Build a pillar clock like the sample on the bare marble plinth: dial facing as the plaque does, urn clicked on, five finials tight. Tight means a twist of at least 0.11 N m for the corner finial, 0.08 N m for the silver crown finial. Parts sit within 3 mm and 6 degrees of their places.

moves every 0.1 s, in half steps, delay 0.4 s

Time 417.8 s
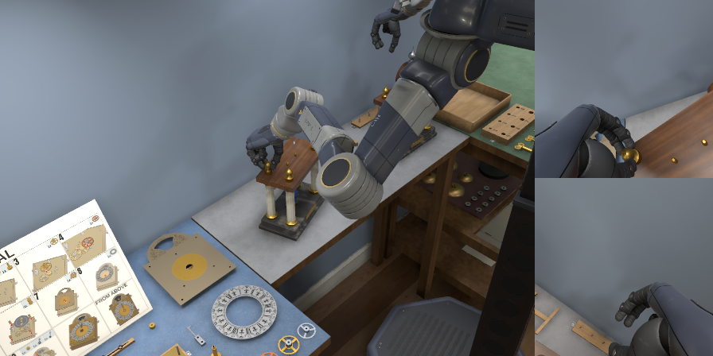C539 R575686629500600501432499574027t515525625i524568625m506568625r490540566l479539559e669621628 L485709526500600499583499444011t515467624i524442625m506442625r490458556l478458551e523651434

L500500497500552500500
L500500497500556500500e503536508
L501500499500560500500
L501500499501562499500
L501500499501578499500e479528546
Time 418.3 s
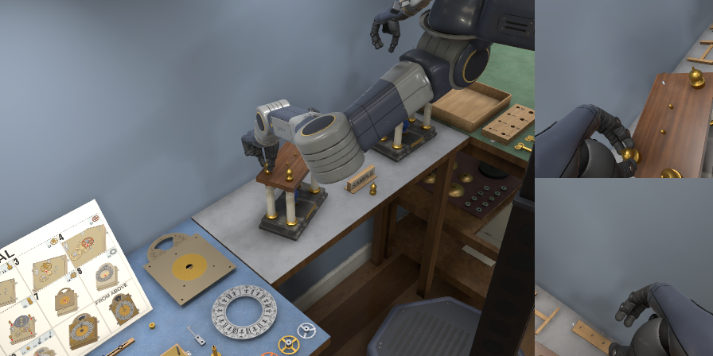C539 R574686629500600501432500574027t515525625i524568625m506568625r490540566l479539559e669621628 L485709526500600499533499406011t515467624i524441625m506442624r490458556l478458551e515629432

L501500499500594500500
L501500499500604500500e456504590
L501500499500608500500
L501500499500610500500e458486614
L503500497500610500500
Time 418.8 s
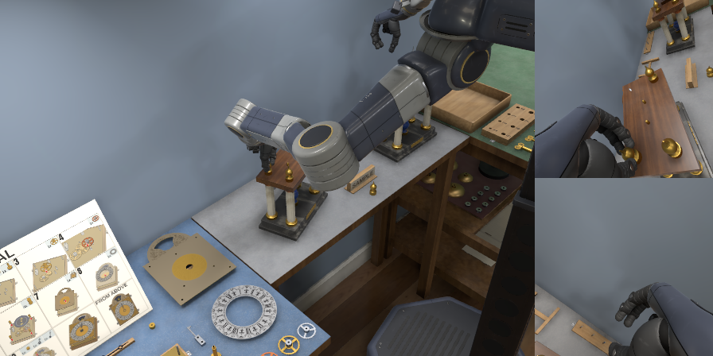C539 R575686629500600501432499574027t515525625i524568625m506568625r490540566l479539559e669621628 L485709526500600500473500404011t515467624i524441625m506442625r490458556l478458551e513638438

L503500497499610501500e476478611
L501500499499610501500
L501500499499602501500e495482588
L503500497500590500500
L503500497500558500500
